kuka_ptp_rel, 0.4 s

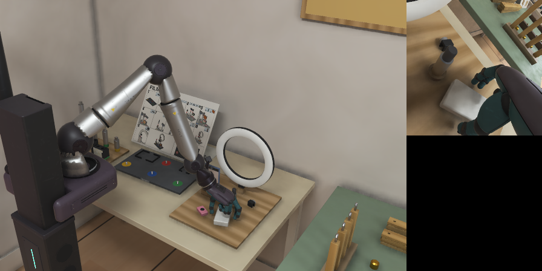R joints 23 58 -23 108 11 -14 27, 404 -364 778, -1 0 -100, 36 -93 0, 74, tips 15 2 125, 24 92 126, 6 92 125, -10 40 66, -21 39 60. Torso joints 704. Base. Camera -679 -1016 1781, 72 50 -47, 58 -81 2

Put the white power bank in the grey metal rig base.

PTP_REL {A1 -0.09, A2 0.13, A3 0.00, A4 -0.04, A5 0.11, A6 -0.06, A7 0.02}
GRIP(68.9)
SET_thumb({thumb_x -0.1, thumb_y 4.4, thumb_z 0.7})
SET_index({index_x -0.4, index_y -3.6, index_z 0.6})
SET_middle({middle_x -0.8, middle_y -5.0, middle_z 0.0})
